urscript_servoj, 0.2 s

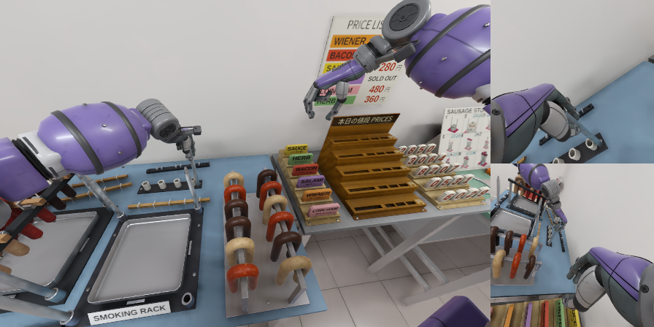R joints 128 75 -80 81 112 -81 -36, 509 -401 1115, 0 0 -100, 71 71 0, 30, tips 15 24 124, 24 70 125, 7 69 125, -10 40 66. L joints 115 15 -93 70 60 -57 51, 670 -20 959, 5 -2 -100, -97 25 -5, 5, tips 16 -37 124, 24 -58 125, 6 -54 125, -10 -40 63. Torso joints 420. Base. Camera 169 -31 1311, 71 -28 -64, -37 -93 0
servoj([2.2293, 1.3047, -1.3940, 1.4147, 1.9518, -1.4118, -0.6319]) # right
rq_move(175) # right
set_thumb([0.015, 0.024, 0.124]) # right
set_index([0.024, 0.070, 0.125]) # right
set_middle([0.007, 0.069, 0.125]) # right
set_ring([-0.010, 0.040, 0.066]) # right
servoj([2.0041, 0.2570, -1.6270, 1.2205, 1.0411, -0.9954, 0.8935]) # left
rq_move(242) # left
set_thumb([0.016, -0.037, 0.124]) # left
set_index([0.024, -0.058, 0.125]) # left
set_middle([0.006, -0.054, 0.125]) # left
set_ring([-0.010, -0.040, 0.063]) # left
set_torso([0.420])
set_base([0.000, 0.000, 0.0000])

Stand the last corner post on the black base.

set_thumb([0.015, 0.025, 0.124]) # right
set_index([0.024, 0.070, 0.126]) # right
set_ring([-0.010, 0.041, 0.066]) # right
servoj([2.0132, 0.2585, -1.6204, 1.2238, 1.0491, -1.0056, 0.8881]) # left
rq_move(255) # left
set_thumb([0.016, -0.048, 0.120]) # left
set_index([0.023, -0.051, 0.123]) # left
set_middle([0.006, -0.050, 0.123]) # left
set_ring([-0.010, -0.040, 0.060]) # left
